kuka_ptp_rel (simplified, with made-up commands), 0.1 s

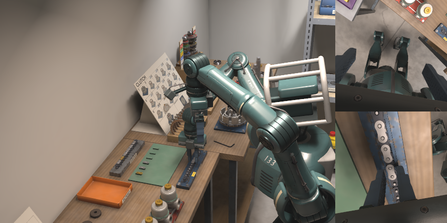R joints -19 123 4 126 -73 58 -29, 340 -346 49, 0 0 -100, -92 38 0, 19. L joints 160 10 -119 70 -24 107 -129, 348 53 441, 0 0 -100, 0 -100 0, 110. Torso joints 361. Base. Camera 448 1205 1140, -1 -88 -48, -100 4 -6

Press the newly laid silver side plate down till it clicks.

; hold
